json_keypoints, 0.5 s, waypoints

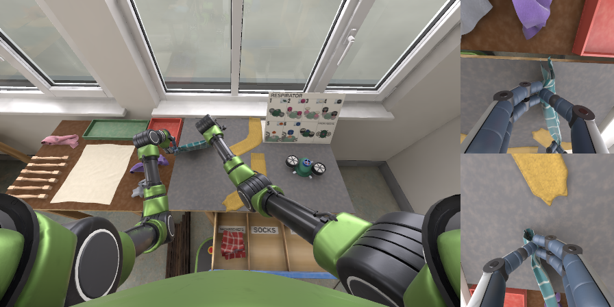R 667 101 859, 8 -4 -100, -99 -11 -7, 0, tips 0 -9 144, 12 2 146, -12 3 147. L 603 305 859, 11 -15 -98, 99 -4 12, 0, tips 0 12 144, 12 0 145, -12 -1 146. Base. Head 0 57. Camera 104 2 1601, 54 0 -84, 0 -100 0
{"right": {"points": [657.8, 105.6, 978.4, 676.7, 102.3, 859.6, 656.9, 100.1, 858.1], "thumb": [0.0, -9.0, 144.1], "index": [11.5, 2.3, 145.8], "middle": [-11.5, 3.4, 146.7]}, "left": {"points": [589.6, 323.2, 976.7, 612.8, 304.8, 860.0, 592.9, 305.6, 857.6], "thumb": [0.0, 12.2, 143.8], "index": [11.5, -0.3, 145.4], "middle": [-11.5, -1.0, 145.6]}, "base": [0.0, 0.0, 0.000], "head": [0.002, 0.999]}

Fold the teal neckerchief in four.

{"right": {"points": [639.9, 127.6, 998.8, 665.3, 124.1, 881.1, 646.1, 119.2, 878.8], "thumb": [0.0, 15.0, 130.4], "index": [11.5, -15.9, 135.7], "middle": [-11.5, -17.1, 135.2]}, "left": {"points": [529.3, 338.9, 994.9, 562.1, 311.3, 882.4, 542.3, 309.6, 878.8], "thumb": [0.0, -10.4, 131.6], "index": [11.5, 17.3, 135.8], "middle": [-11.5, 17.0, 135.6]}, "base": [-0.2, -0.1, 0.000]}
